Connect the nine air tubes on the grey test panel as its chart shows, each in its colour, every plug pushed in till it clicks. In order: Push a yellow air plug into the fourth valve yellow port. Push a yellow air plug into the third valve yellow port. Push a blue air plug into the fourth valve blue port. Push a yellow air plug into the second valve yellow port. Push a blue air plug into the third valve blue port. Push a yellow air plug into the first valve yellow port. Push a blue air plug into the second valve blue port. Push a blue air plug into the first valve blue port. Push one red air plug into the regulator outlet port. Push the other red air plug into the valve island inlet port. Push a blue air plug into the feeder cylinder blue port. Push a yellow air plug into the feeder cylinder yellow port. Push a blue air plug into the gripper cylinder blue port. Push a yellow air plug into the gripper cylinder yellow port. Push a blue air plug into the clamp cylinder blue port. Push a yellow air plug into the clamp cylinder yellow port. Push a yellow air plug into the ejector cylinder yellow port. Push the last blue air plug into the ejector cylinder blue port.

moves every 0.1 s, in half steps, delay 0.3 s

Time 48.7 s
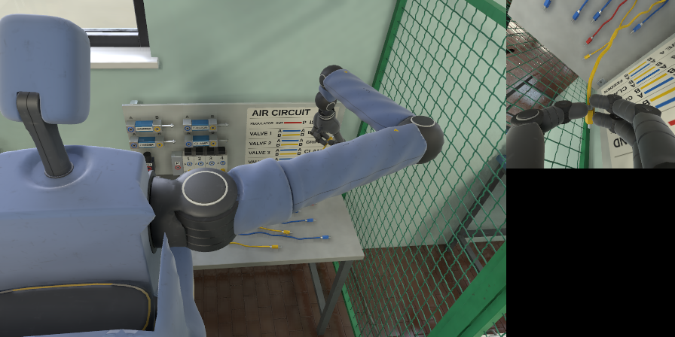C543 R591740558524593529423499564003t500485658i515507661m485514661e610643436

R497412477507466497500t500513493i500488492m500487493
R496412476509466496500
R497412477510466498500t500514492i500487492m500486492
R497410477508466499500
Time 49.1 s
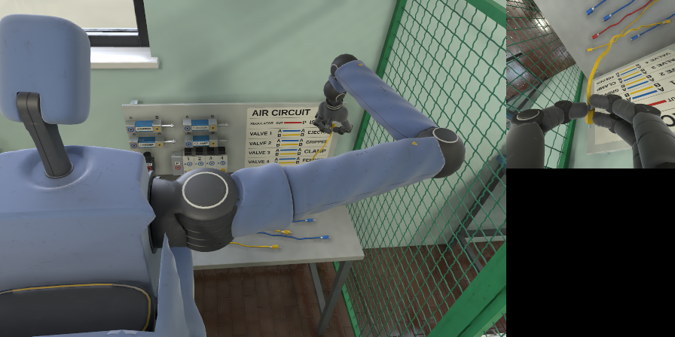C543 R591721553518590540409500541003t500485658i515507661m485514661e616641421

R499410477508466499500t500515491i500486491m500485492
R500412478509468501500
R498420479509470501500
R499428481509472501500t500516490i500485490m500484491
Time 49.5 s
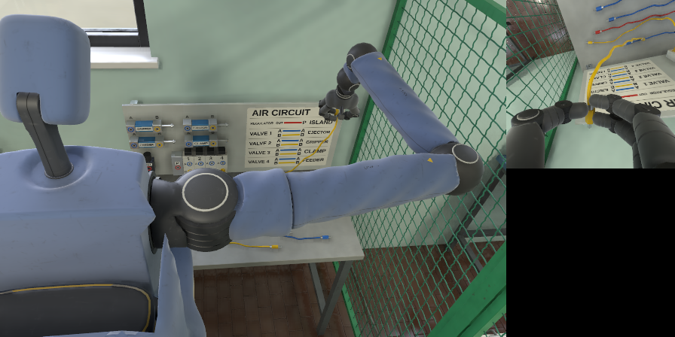C543 R591702549508586550401500516002t500485658i515507661m485514661e621641408

R498442486506478500500
R497462488503486501500
R495480493501492502500
Rt500514492i500488492m500486492
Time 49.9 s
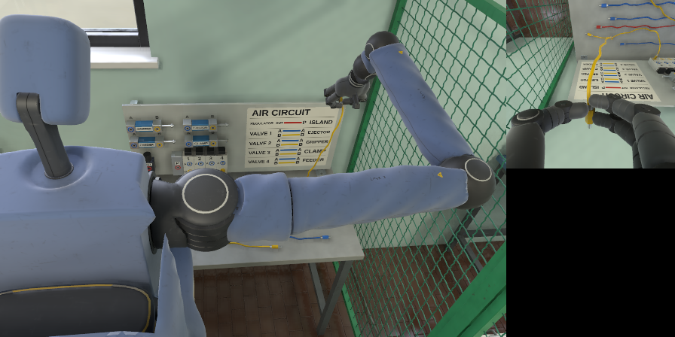C543 R591685545497583556400500494002t500485658i515506661m485514661e623642398

hold
hold
hold
hold
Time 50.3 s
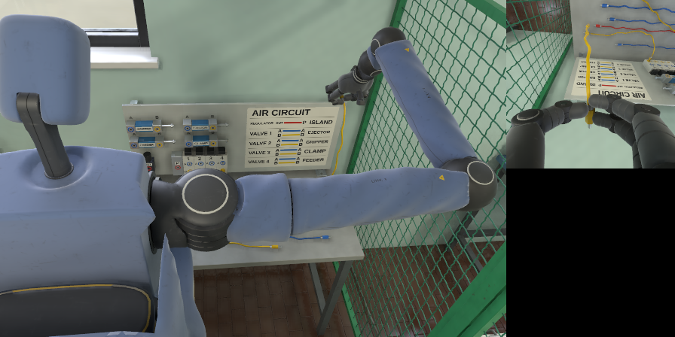C543 R591682544493582556401500489002t500485658i515506661m485514661e623642396

hold
R495496498
hold
hold
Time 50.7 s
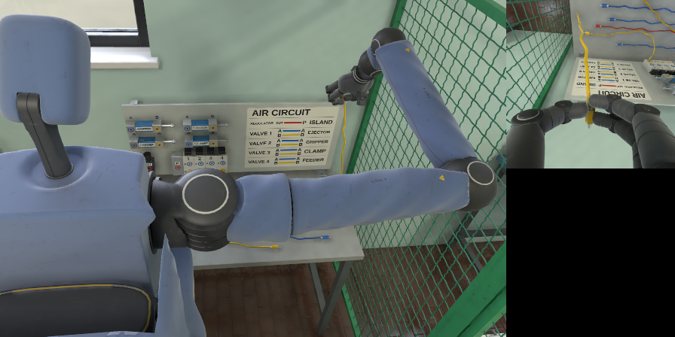C543 R591682544493582556401500489002t500485658i515506661m485514661e623642396

hold
R495498498
R481506497499500498500
R462516498497500497500
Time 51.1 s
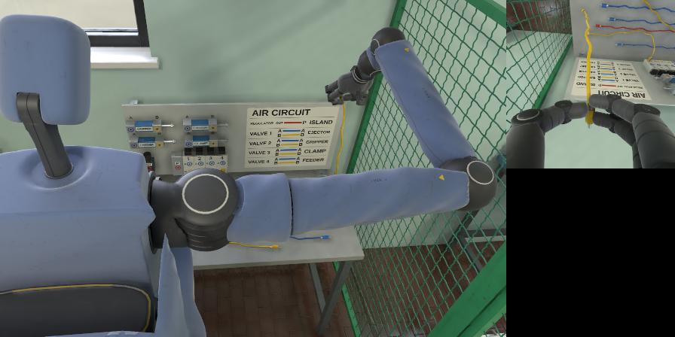C543 R591682544493582556401500489002t500485658i515506661m485514661e623642396

R439528499495502498500
R422538500494502496500
R411546500494500496500
R407548500492500497500i500487492e487490547
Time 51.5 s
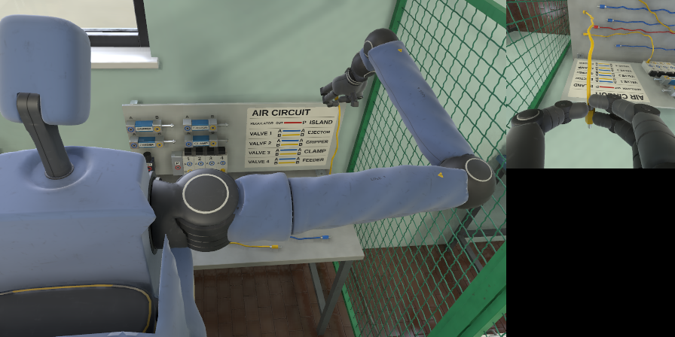C543 R585685544494583555401501489002t500485658i515506661m485514661e623641398

R407548500492502497500e486488554
R405548501494500496500t500516490i500485491m500484491e482486560
R404552499491500495500t500518489i500484490m500483490e480494567
R404550499491500495500t500519488i500483489m500482489e473494576
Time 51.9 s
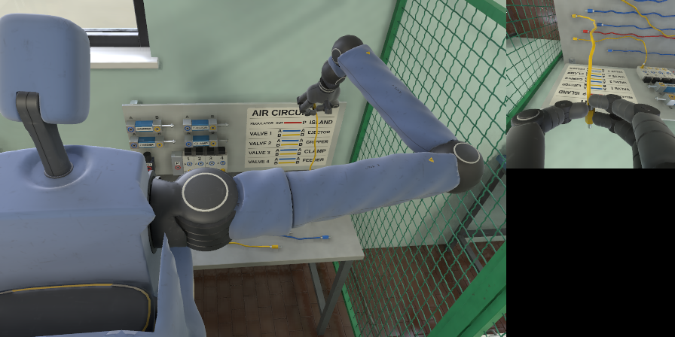C543 R566696545498586551401503490002t500485658i515506661m485514661e621640408

R407556500492500497500t500517489i500485490m500483490e471494575
R409556501492500497500t500519488i500484489m500482489
R413558499491500495500
R413562499491500495500t500518489i500485490m500483490
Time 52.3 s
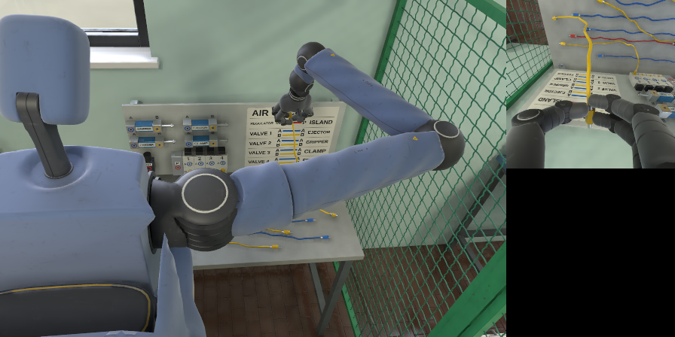C543 R545709545501589546401507490001t500485658i515505661m485514661e615637424

R418566500491500495500t500514491i500487492m500485492
R419568499493500494500t500514492i500488492m500486492e453506578
R419570499493500494500e445490581
R424572499491502495500t500515491i500487491m500485491e444496578
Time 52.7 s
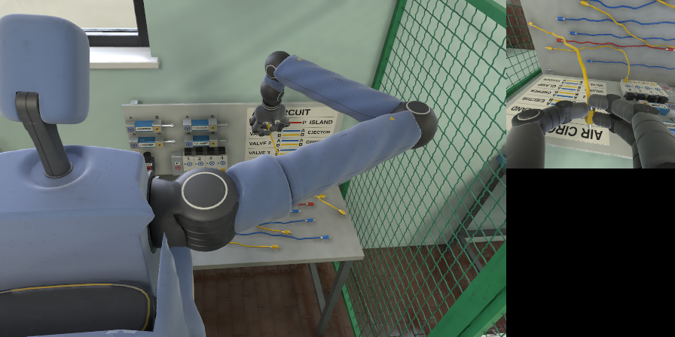C543 R526724545505592540401510490001t500486659i515506661m485514661e606637442

R428574500491500495500t500516490i500485491m500484491e440510575
R432578498491500495500t500518488i500484489m500482489e434508575
R435580499491500495500t500519488i500483489m500481489e432504572
R438580502493500494500e431516568
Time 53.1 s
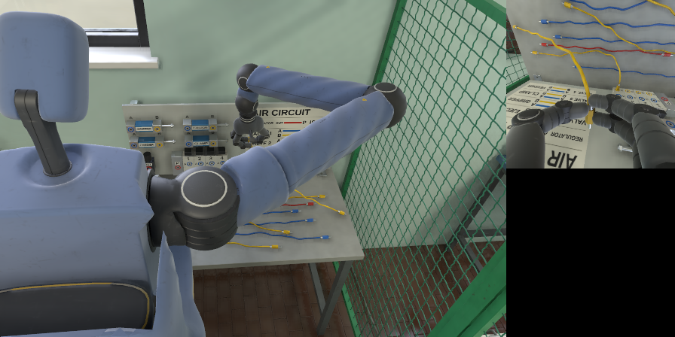C543 R509741546509594534401513490001t500486659i515506661m485514662e593636462

R439586499493500494500e428536567
R439586499491500495500e430548560
R441584499491500495500e432550555
R441586499493498494500e426554551
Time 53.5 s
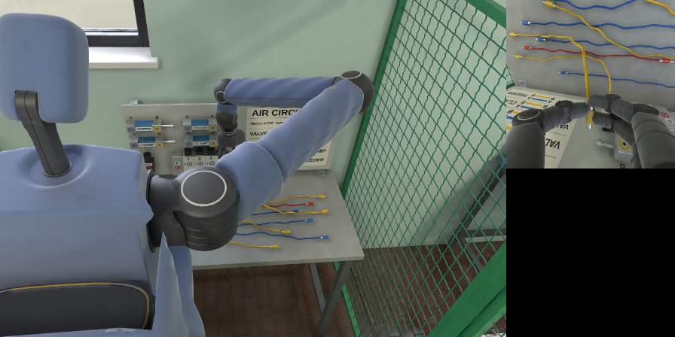C543 R495760546514595528402517489001t500486659i515505661m485514662e576638479

R442584501493498494500e424552547
R441586499493500494500e423554543
R448588500493500494500e424560536
R458584504494498496500e431560527
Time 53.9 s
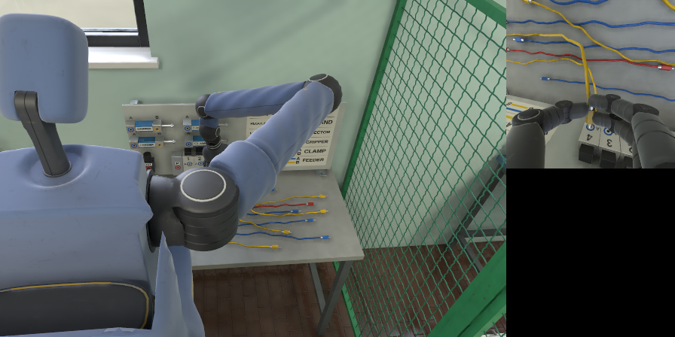C543 R482780547518596522403521488001t500486659i515505661m485514662e559648492

R475568523497498497500e449550517
R487548542e462536512
R494524544e473518509
R497504534
